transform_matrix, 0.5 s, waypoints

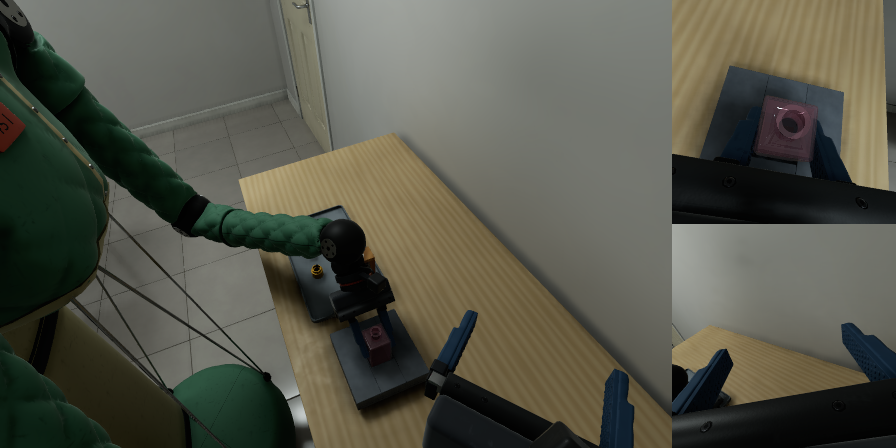R 606 -473 406, 79 58 -19, 60 -80 4, 110. L 540 -255 75, 1 -68 -73, -100 -1 0, 44. Camera 421 -564 739, 17 69 -70, 93 -34 -11
right matrix: 0.128 0.595 0.793 0.606 0.145 -0.803 0.579 -0.473 0.981 0.041 -0.190 0.406; gripper: 0.110
left matrix: 0.002 -1.000 0.006 0.540 -0.731 -0.006 -0.682 -0.255 0.682 -0.002 -0.731 0.075; gripper: 0.044

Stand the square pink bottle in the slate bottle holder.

right matrix: 0.128 0.595 0.793 0.606 0.146 -0.802 0.579 -0.473 0.981 0.042 -0.189 0.406
left matrix: 0.003 -1.000 0.007 0.540 -0.731 -0.007 -0.683 -0.256 0.683 -0.003 -0.731 0.071; gripper: 0.034
